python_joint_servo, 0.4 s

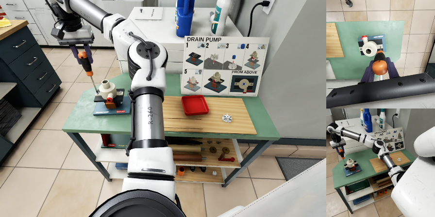R joints 28 106 -81 58 -80 106 -133, 867 32 269, -1 2 -100, 25 97 2, 31. Torso joints 600. Base. Head -24 48. Camera 242 -32 590, 61 -27 -74, -40 -92 0
arm.servo_j([0.482, 1.852, -1.407, 1.005, -1.389, 1.853, -2.318])
arm.gripper.move(0.031)
torso.move(0.600)
base.move(0.000, 0.000, 0.000)
head.move(-0.412, 0.838)

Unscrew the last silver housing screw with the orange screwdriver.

arm.servo_j([0.472, 1.839, -1.395, 0.999, -1.410, 1.859, -2.775])
arm.gripper.move(0.022)
